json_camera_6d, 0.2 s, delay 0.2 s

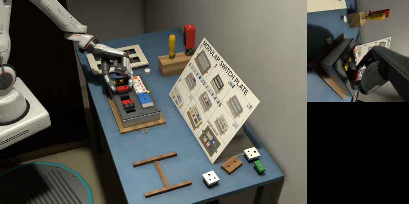R -130 -66 1650, 25 97 -6, 95 -23 22, 23, tips 21 35 177, 22 96 178, 9 64 89, -15 60 80, -31 59 73. Base. Camera 1155, -1 -74 -67
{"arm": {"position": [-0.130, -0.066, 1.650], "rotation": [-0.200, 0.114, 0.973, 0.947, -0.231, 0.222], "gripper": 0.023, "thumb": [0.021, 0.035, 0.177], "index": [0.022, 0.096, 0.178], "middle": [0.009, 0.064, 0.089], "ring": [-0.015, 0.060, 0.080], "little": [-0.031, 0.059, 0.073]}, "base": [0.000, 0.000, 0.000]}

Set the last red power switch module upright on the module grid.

{"arm": {"position": [-0.130, -0.057, 1.658], "rotation": [-0.207, 0.116, 0.972, 0.944, -0.236, 0.229], "gripper": 0.008, "thumb": [0.022, 0.051, 0.173], "index": [0.024, 0.082, 0.174], "middle": [0.009, 0.064, 0.089], "ring": [-0.015, 0.060, 0.080], "little": [-0.031, 0.059, 0.073]}, "base": [0.000, 0.000, 0.000]}
